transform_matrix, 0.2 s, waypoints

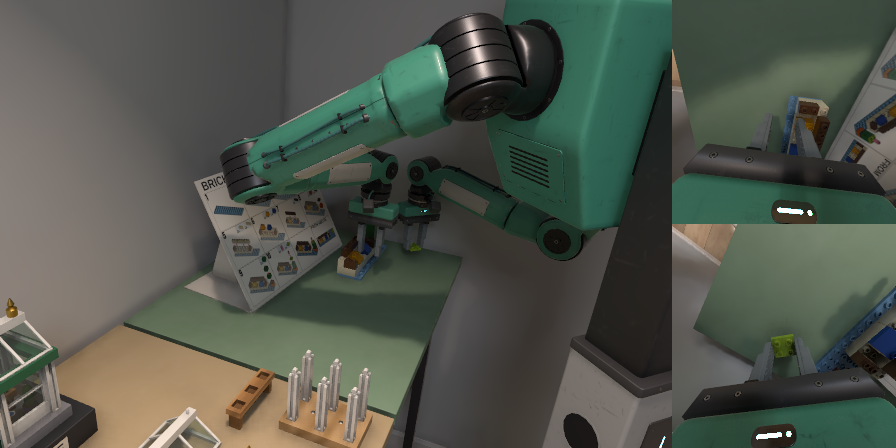R 567 -16 38, 0 0 -100, -5 100 0, 31. L 484 162 82, 0 0 -100, 72 69 0, 34. Base. Camera -521 694 608, 85 -37 -38, -37 -93 7
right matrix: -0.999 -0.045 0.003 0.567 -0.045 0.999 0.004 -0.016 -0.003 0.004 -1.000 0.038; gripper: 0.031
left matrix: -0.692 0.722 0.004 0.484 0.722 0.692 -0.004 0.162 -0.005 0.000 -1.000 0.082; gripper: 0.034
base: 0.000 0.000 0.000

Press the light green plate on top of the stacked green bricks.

right matrix: -0.987 -0.159 0.000 0.581 -0.159 0.987 0.002 -0.002 0.000 0.002 -1.000 0.090; gripper: 0.021
left matrix: -0.692 0.722 0.004 0.484 0.722 0.692 -0.003 0.162 -0.005 0.001 -1.000 0.082
